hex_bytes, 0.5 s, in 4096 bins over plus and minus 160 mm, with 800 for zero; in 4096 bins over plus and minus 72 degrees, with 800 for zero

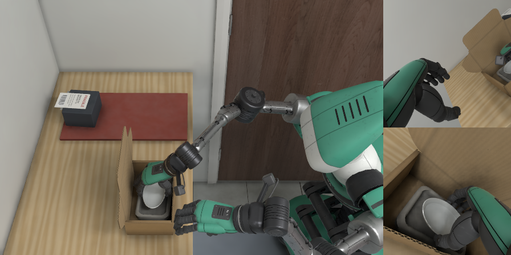R -114 1160 757, -2 100 5, -100 -2 5, 62, tips 15 10 124, 22 86 125, 4 87 125, -12 85 122, -27 84 109. L 14 921 510, -37 92 9, 89 38 -24, 60, tips 15 -9 124, 21 -84 126, 4 -85 125, -12 -85 122, -28 -86 109. Base. Camera 2024, 0 75 67, 100 0 0

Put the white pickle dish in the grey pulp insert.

80480181680080080047D8046F68168058978047FE88780A80285E802800828800800800800800800800600800800800800800800800800800800800800800800800800800800
